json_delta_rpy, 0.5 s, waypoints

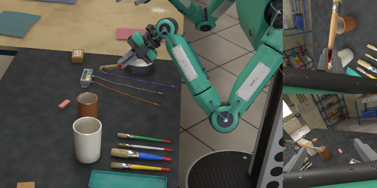R 596 -197 1215, 77 62 -14, 59 -78 -23, 110. L 647 191 1145, 73 -1 -68, -67 22 -71, 8. Camera 776 1639 2038, -11 -81 -58, -99 11 5

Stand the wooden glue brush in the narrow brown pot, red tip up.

{"right": {"position": {"x": 0.0, "y": -0.3, "z": -0.1}}, "left": {"position": {"x": 64.6, "y": -19.2, "z": 26.7}, "rotation": {"roll": 26.7, "pitch": 3.7, "yaw": -21.6}, "grip": 0.01}}
